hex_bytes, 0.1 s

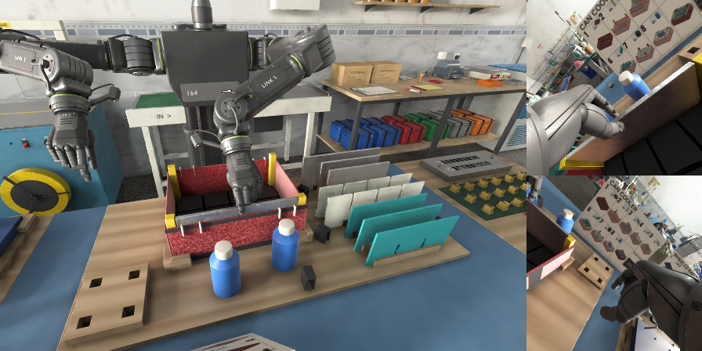R -354 275 459, 0 100 0, 28 0 -96, 21, tips 12 16 104, 13 63 105, 5 37 62, -8 34 55, -18 33 50. L -44 348 433, 3 100 -4, -33 5 94, 0, tips 13 -31 104, 13 -48 105, 5 -38 53, -8 -35 47, -17 -32 45. Base. Camera 482, 1 52 85, 100 -1 0

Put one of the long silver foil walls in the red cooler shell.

800800800800800800BE7800800800800800800800800800800800800800800800800800800800800800FAA7FC81B8027FD7EB801800800800800800800800800800800800800
